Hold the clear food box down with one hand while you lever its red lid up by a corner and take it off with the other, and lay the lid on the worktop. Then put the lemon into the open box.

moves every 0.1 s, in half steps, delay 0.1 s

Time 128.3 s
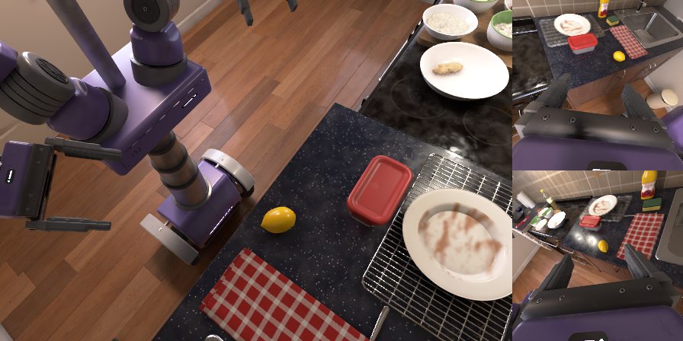C560 R439594299587548508496522403094e351527347 L500600404529557424407500464094e420526459

hold
R504504500 L503502497501500497500
R512508501498498501500 L508508492502502495495
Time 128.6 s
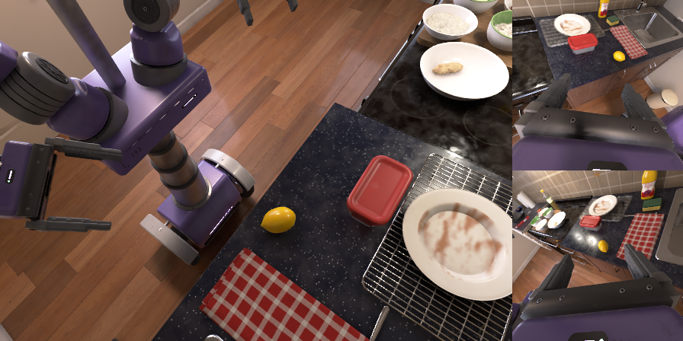C560 R440594299587548508496522403094e352527347 L500600404530557424407501464094e421526459

R527518506498494501500 L516516486501506488500
R543528507498492501500 L525526478501508482490
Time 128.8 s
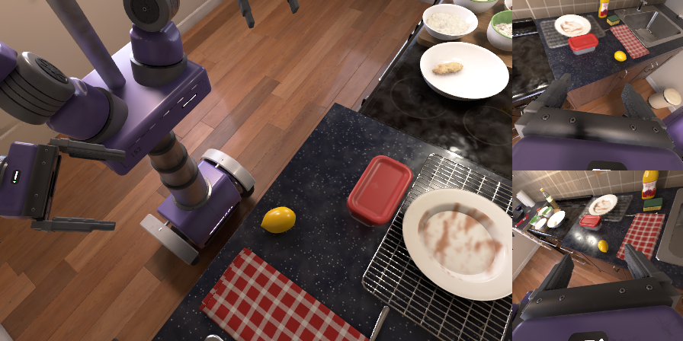C560 R441595299587549508497521402094e352527346 L501601403530557424406504466090e422526459

R556540508496488500500 L535534469503510477500
R566546510494486501500 L538540463505510472496
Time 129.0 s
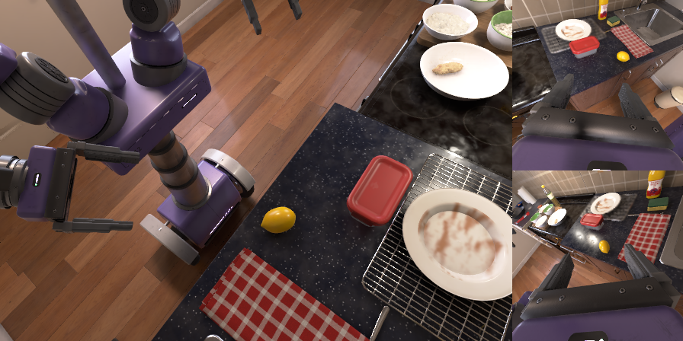C560 R446599300587549511501520402094e355528342 L504605400532555423406511469084e426526460

R573550511494486501500 L542544462505510467500
R574552513494486501500 L540544462505512467495
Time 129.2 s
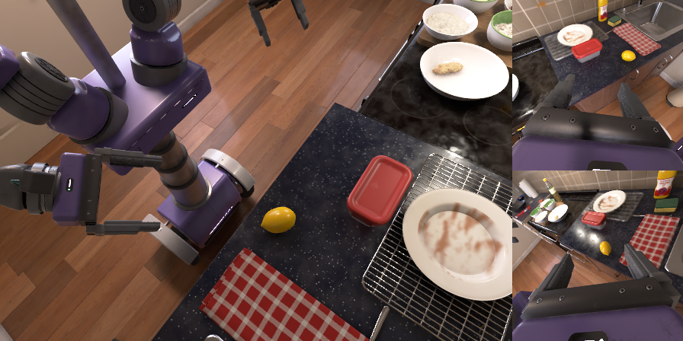C560 R454604301586549515507518402094e361528336 L509609396535553422406522473080e434527459

R574552513494486501500 L541544464506512469500
R571552512495486502500 L543542463505512467495
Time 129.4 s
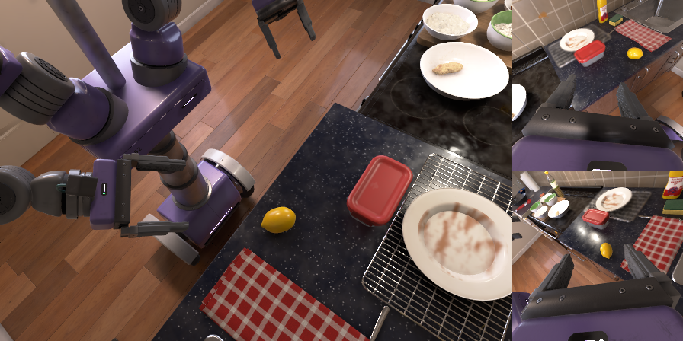C560 R464611303584550519513515402094e372532326 L515615391538549422409537479075e449529456

R571552512494484501500 L544542461504512465500
R570552510494486501500 L543544459507512466495
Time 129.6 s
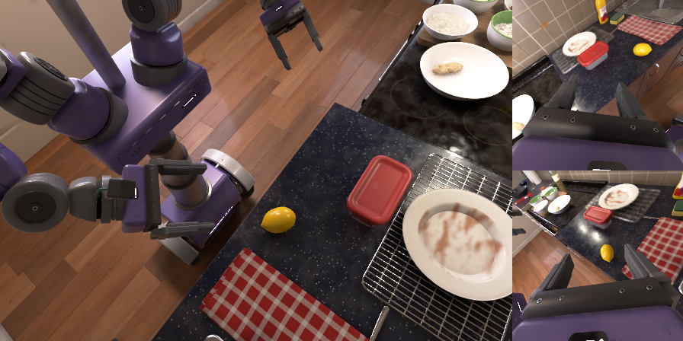C560 R472617304583551523519513403094e380535321 L519620386540545420414548484070e459531452

R571550512494486501500 L541544460507512466500
R571550512494486501500 L539542461505514467495
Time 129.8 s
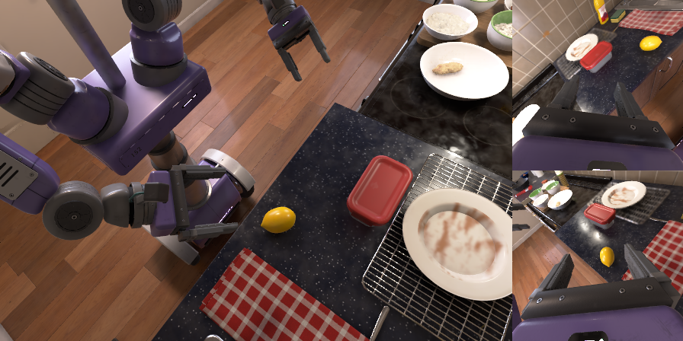C560 R480623306581552527525511404094e388539317 L524625382542543420420559489065e468535448

R571550512494486501500 L541542460505514467500
R571550512495486502500 L541542460505512467495
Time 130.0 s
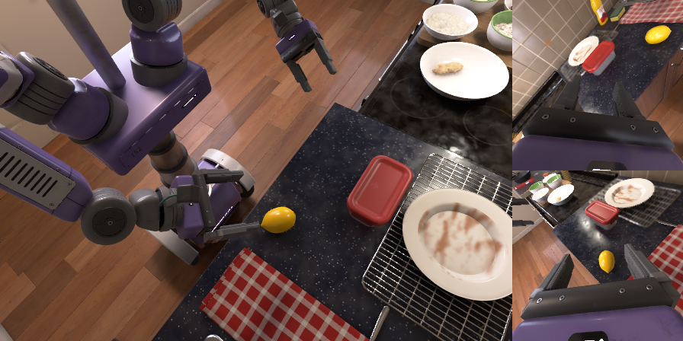C560 R488629307579553530530509405094e395544313 L529630377543539418428569495060e476540444

R570550510495486502500 L541544460505512467500
R568550511494486501500 L540544462505512467495
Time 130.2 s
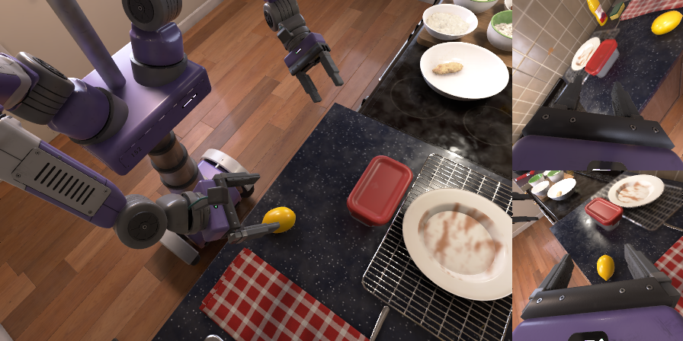C560 R494633308577554533534508406094e399546312 L532634374543536417434575498055e480543441

R571552512494486501500 L540544462505512467500
R573552511494486501500 L539542461505512467496
